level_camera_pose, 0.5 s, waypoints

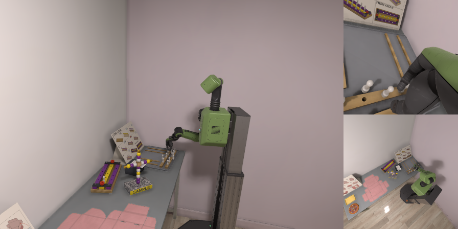R 23 781 1695, 0 100 0, -54 0 84, 10, tips 15 29 124, 15 64 125, 6 44 74, -10 41 66. Base. Camera 895, 2 26 96, 100 -6 0
R506695674500600500446500584010t500500500i500500500m500500500r500500500 B500500500

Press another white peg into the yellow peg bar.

R495700673500600500434500575010i500499500m500500499
